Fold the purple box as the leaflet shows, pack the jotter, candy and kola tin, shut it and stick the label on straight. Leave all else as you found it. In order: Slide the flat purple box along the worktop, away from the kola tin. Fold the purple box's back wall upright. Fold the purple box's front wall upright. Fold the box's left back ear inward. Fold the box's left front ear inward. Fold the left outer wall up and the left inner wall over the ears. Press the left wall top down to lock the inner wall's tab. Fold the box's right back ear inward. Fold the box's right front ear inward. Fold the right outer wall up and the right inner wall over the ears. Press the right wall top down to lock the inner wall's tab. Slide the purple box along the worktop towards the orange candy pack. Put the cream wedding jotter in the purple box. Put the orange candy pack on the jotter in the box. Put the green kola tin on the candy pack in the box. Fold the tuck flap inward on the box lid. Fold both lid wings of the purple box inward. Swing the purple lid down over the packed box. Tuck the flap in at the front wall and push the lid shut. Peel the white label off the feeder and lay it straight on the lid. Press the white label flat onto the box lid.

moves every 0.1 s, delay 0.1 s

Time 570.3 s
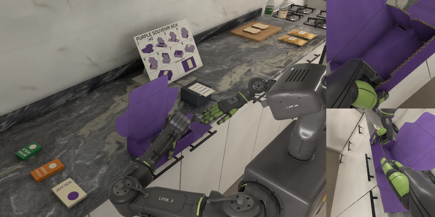C534 R563697506478597496408478469028t555604574i527643597m504650606r483642601l461621588e666667500 L504704466509599488561485422000t516463624i522450625m504451625r488454621l472451609e475669388

R506500505499504501500e502520492
R509501506499505501500e503520490
R510502507499505500500l500499500e504517490
R511503507499505499500e505516490
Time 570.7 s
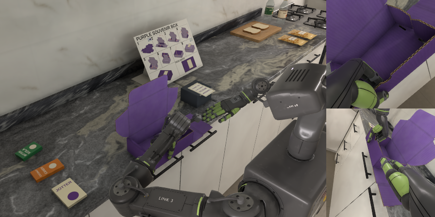C534 R566698509476597495406476476028t555604574i527643597m504650606r483642601l461621588e667676496 L504704466509599488561485422000t516463624i522450625m504451625r488454621l472451609e475669388

R511502507500505499500r500499500e505512491
R511501505500505499500r499503496l499504495e505509492
R509501504500504499500e504506493
R506501502499503499500e502503496
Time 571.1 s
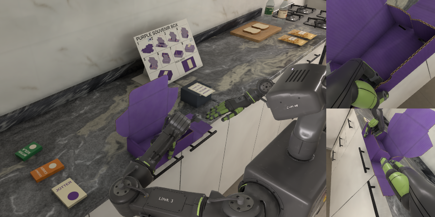C534 R571699512477597496404476483028t555604574i527643597m504650606r483641603l461619590e669681492 L504704466509599488561485422000t516463624i522450625m504451625r488454621l472451609e475669388

R503500501e501502498
Rr500503496
hold
hold
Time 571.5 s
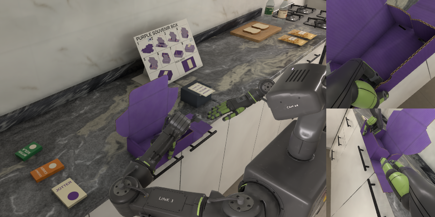C534 R573699513477597496404477485028t555604574i527643597m504650606r482642601l461621588e670683491 L504704466509599488561485422000t516463624i522450625m504451625r488454621l472451609e475669388

hold
R501502497501500501500
R506518490500499505500
R511536483499498510500
R512546484498498514500
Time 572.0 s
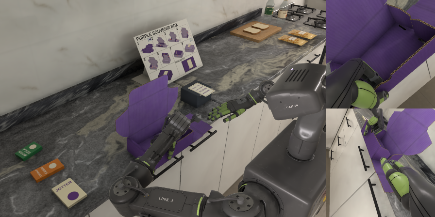C534 R573703512474597496405474484028t555604574i527643597m504650606r483642601l461621588e671686488 L504704466509599488561485422000t516463624i522450625m504451625r488454621l472451609e475669388

R509549491497498517500
R504551500496498521500
R500550506496498522500
R491533512497498516500m500499500
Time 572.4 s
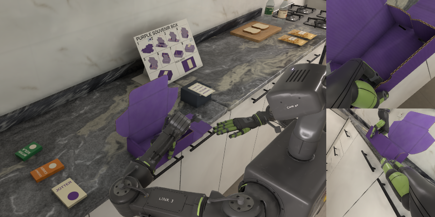C534 R577723508451587491415450483028t555604574i527643597m504650606r483642601l461621588e670707466 L504704466509599488561485422000t516463624i522450625m504451625r488454621l472451609e475669388

R483513517499499508500m500503496
R482499518500500503500m500504495
R486492515
R491483510
